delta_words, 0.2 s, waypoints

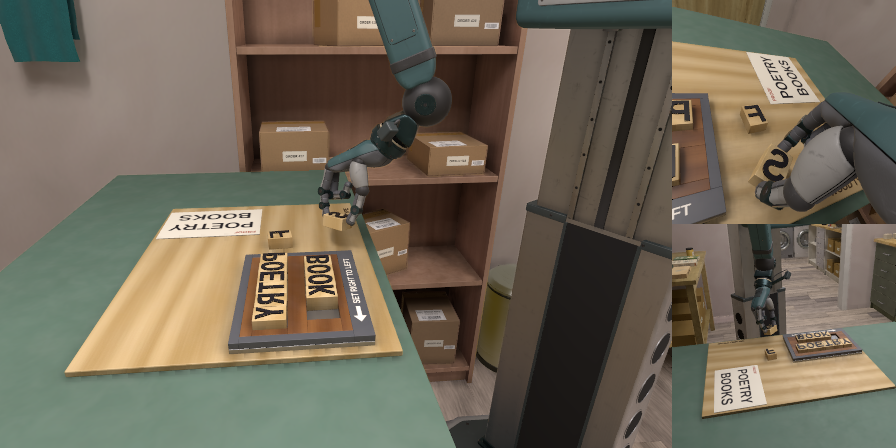R 3 287 715, -20 94 -26, -79 1 62, 24, tips 15 18 124, 15 71 126, 6 43 67. Base. Camera 359, 0 39 92, 100 0 0

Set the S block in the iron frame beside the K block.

R left 10 up 18 near 103 tipaway 3 ccw 20 tipright 4 close 14t500507499i501494499m500501499 B501500501
